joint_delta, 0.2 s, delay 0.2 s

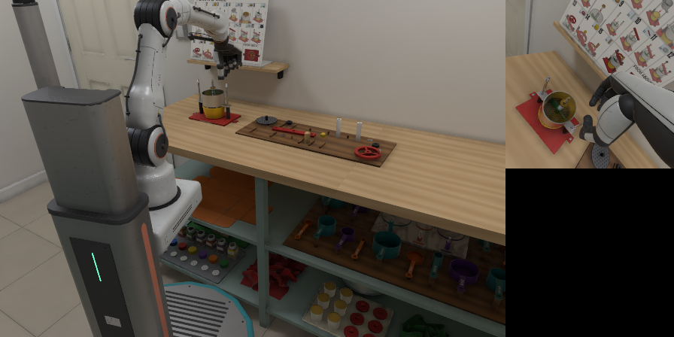R joints 3 20 84 -5 43 -21, 767 3 1054, 3 0 -100, 100 6 3, 13, tips 24 42 155, 25 91 157, 9 62 105, -14 57 94, -31 56 85. Torso joints 467. Base. Camera -795 -582 1495, 84 25 -48, 27 -96 -3

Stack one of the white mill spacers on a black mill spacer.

R594493500560528386499t500500500i500500500m500500500l500500500 B500500500
